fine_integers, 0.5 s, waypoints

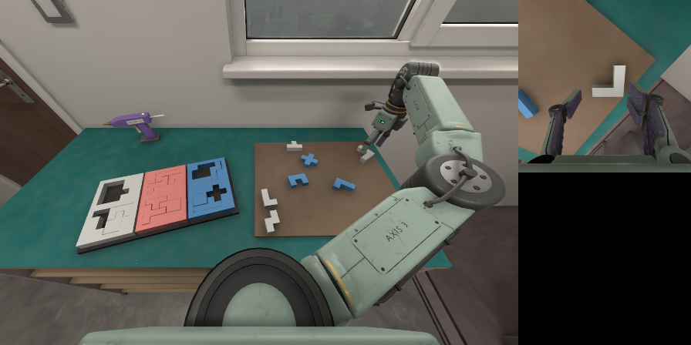R 737 -426 76, 0 1 -100, 58 -82 -1, 75. Base. Head 0 50. Camera 233 0 517, 64 0 -77, 0 -100 0
73668,-42602,7585,-29880,-9490,13,7527,0,0,0,6,8749

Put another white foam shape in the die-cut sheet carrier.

73868,-43202,7285,-29984,-9519,1,7527,8,17,2,31,8734
